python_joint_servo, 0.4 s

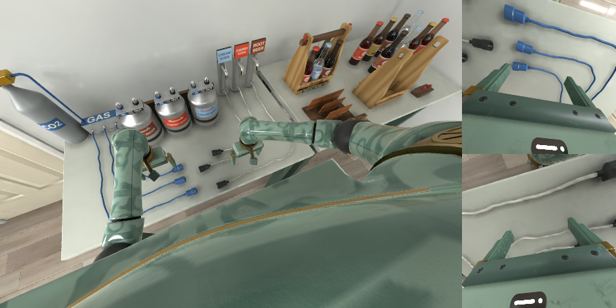R joints 34 36 -69 87 69 -84 73, 375 -218 44, 0 0 -100, 0 100 0, 110. L joints 17 -3 -16 88 48 -130 64, 418 134 124, 0 0 -100, 0 100 0, 110. Torso joints 448. Base. Camera 92 -25 725, 42 -18 -89, -39 -92 0
right.servo_j([0.594, 0.636, -1.198, 1.514, 1.210, -1.474, 1.281])
right.gripper.move(0.110)
left.servo_j([0.304, -0.056, -0.285, 1.544, 0.839, -2.270, 1.115])
left.gripper.move(0.110)
torso.move(0.448)
base.move(0.000, 0.000, 0.000)

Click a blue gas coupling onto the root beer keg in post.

right.servo_j([0.586, 0.635, -1.185, 1.519, 1.187, -1.469, 1.281])
left.servo_j([0.299, -0.050, -0.290, 1.559, 0.829, -2.253, 1.108])
torso.move(0.414)
